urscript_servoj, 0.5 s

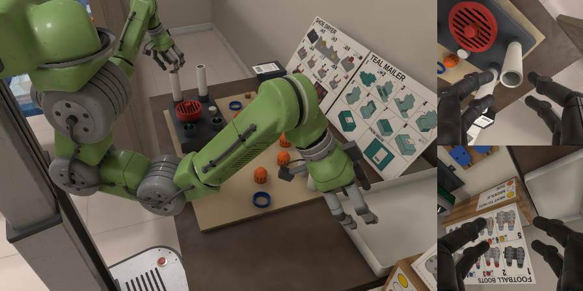R joints 39 -23 86 77 131 133 41, 448 -491 354, 44 -36 -82, 62 78 -1, 60, tips 18 -38 147, 18 38 147, -18 38 147, -18 -38 147. L joints 36 -26 83 70 68 -149 -35, 433 418 253, 27 5 -96, -44 90 -7, 43, tips 19 29 147, 18 -29 147, -18 -29 147, -18 29 146. Torso joints 714. Base. Camera 64 -731 839, 33 69 -65, 88 -47 -6
servoj([0.6725, -0.3940, 1.4985, 1.3360, 2.2810, 2.3215, 0.7133]) # right
rq_move(134) # right
set_thumb([0.018, -0.038, 0.147]) # right
set_index([0.018, 0.038, 0.147]) # right
set_middle([-0.018, 0.038, 0.147]) # right
set_ring([-0.018, -0.038, 0.147]) # right
servoj([0.6293, -0.4458, 1.4500, 1.2229, 1.1884, -2.5990, -0.6094]) # left
rq_move(169) # left
set_thumb([0.019, 0.029, 0.147]) # left
set_index([0.018, -0.029, 0.147]) # left
set_middle([-0.018, -0.029, 0.147]) # left
set_ring([-0.018, 0.029, 0.146]) # left
set_torso([0.714])
set_base([0.000, 0.000, 0.0000])

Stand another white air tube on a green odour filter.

rq_move(133) # right
servoj([0.3314, -0.5412, 1.5751, 1.2044, 1.1264, -2.6062, -0.4345]) # left
rq_move(165) # left
set_thumb([0.019, 0.030, 0.147]) # left
set_index([0.018, -0.030, 0.147]) # left
set_middle([-0.018, -0.030, 0.147]) # left
set_ring([-0.018, 0.030, 0.146]) # left
